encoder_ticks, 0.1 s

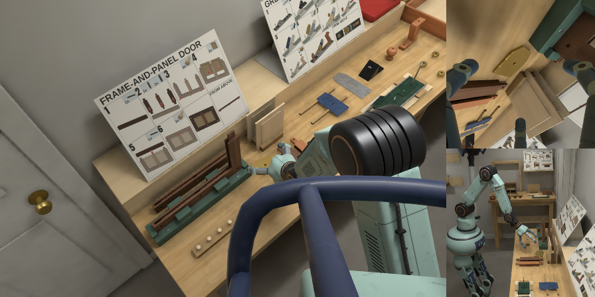R joints -1 31 127 -8 -23 -10, 544 21 946, 65 6 -76, 71 31 63, 122, tips 0 -69 147, 60 35 147, -60 34 147. Torso joints 322. Base. Camera 26 263 1890, 56 -11 -82, -32 -94 -10
2039,2402,3496,1962,1785,1930,122,0,-69,147,60,35,147,-60,34,147,322,0,0,2048

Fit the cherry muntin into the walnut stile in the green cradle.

2059,2402,3451,1983,1905,1706,122,0,-69,146,59,34,147,-59,34,147,322,0,0,2048
